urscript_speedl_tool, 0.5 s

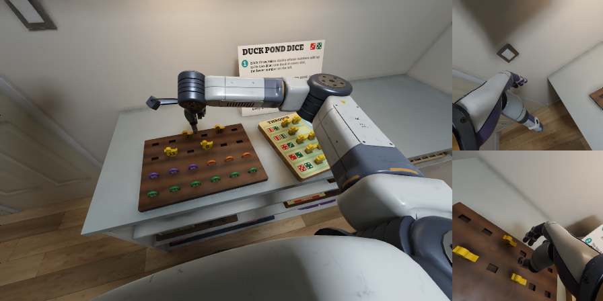R -121 389 435, 1 100 0, -26 1 97, 36, tips 15 21 125, 24 72 126, 6 72 125, -10 40 66, -22 39 59. L -508 69 367, 0 100 0, 25 0 -97, 96, tips 15 12 123, 21 -106 124, 4 -106 125, -13 -107 122, -28 -104 102. Base. Head -15 51. Camera 1287, 0 78 63, 100 0 0

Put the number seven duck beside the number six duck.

speedl(in_tool([0.058, 0.033, 0.026, 0.00, 0.01, 0.01]), a=5) # right
rq_move(159) # right
set_thumb([0.000, 0.000, 0.000]) # right
set_index([0.000, 0.000, 0.000]) # right
set_middle([0.000, 0.000, 0.000]) # right
set_ring([0.000, 0.000, 0.000]) # right
set_little([0.000, 0.000, 0.000]) # right
speedl(in_tool([0.000, 0.000, 0.000, 0.00, 0.00, 0.00]), a=5) # left
rq_move(0) # left
set_thumb([0.000, 0.000, 0.000]) # left
set_index([0.000, 0.000, 0.000]) # left
set_middle([0.000, 0.000, 0.000]) # left
set_ring([0.000, 0.000, 0.000]) # left
set_little([0.000, 0.000, 0.000]) # left
set_base([0.000, 0.000, 0.000])
set_head([0.00, 0.00])
